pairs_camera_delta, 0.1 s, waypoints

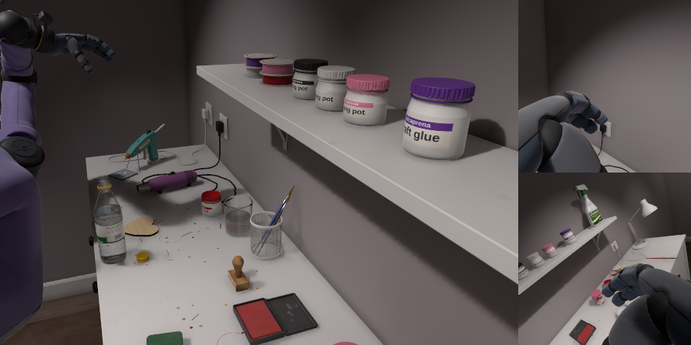R -476 -132 606, 60 21 77, 67 40 -63, 83, tips 17 -11 104, 26 92 107, 7 92 107. L -408 -283 1122, 74 63 25, -19 54 -82, 83, tips 17 11 104, 26 -92 107, 7 -92 107. Camera 622, 1 -93 -38

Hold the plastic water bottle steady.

L: index index_x=+0 index_y=+1 index_z=+0 middle middle_x=+0 middle_y=+1 middle_z=+0
